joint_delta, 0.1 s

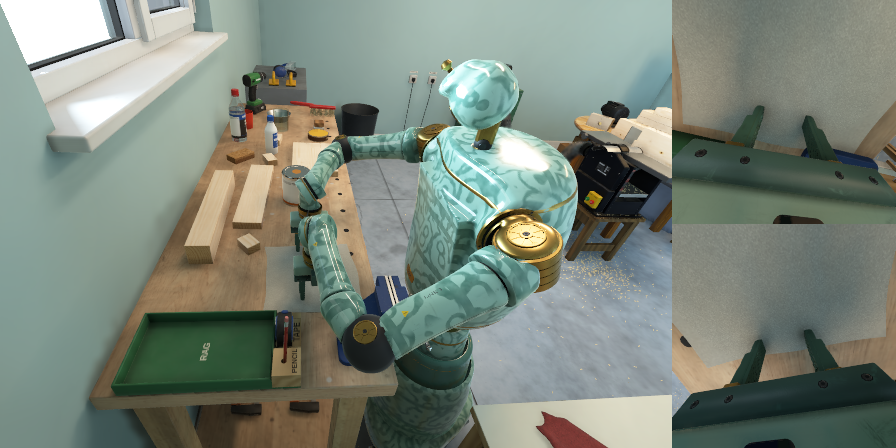R joints 76 37 -81 110 108 -111 13, 435 -145 14, 1 0 -100, 100 8 1, 55. L joints 74 21 -81 104 108 -117 34, 422 48 13, 0 0 -100, -100 -7 0, 55. Torso joints 320. Base. Camera 466 645 684, -11 -80 -59, -99 9 7

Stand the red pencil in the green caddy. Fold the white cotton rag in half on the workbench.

R497500500499495502498498 L496500500496497502496500 B500500500
